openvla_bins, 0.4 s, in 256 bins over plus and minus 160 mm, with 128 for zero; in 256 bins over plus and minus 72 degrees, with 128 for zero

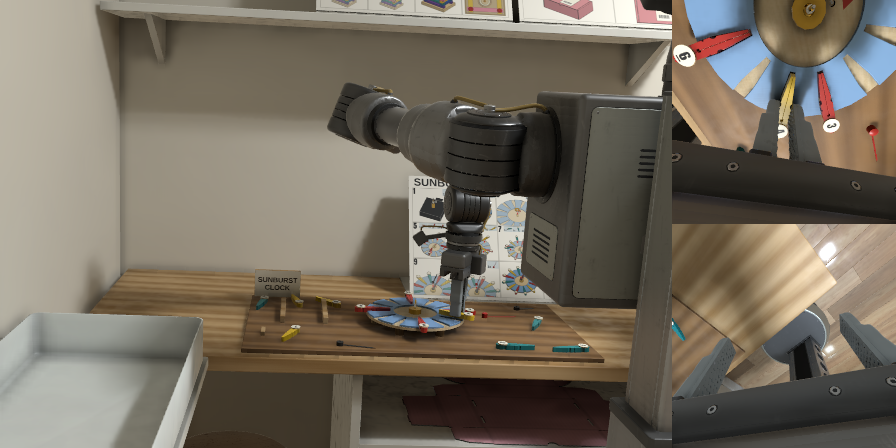R 719 -3 1434, -5 98 18, 89 13 -43, 110. L 237 165 1505, -5 98 19, 47 -14 87, 12. Camera 488, 5 -98 -19

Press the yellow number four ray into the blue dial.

128 128 128 128 128 128 255 127 141 130 128 128 128 18
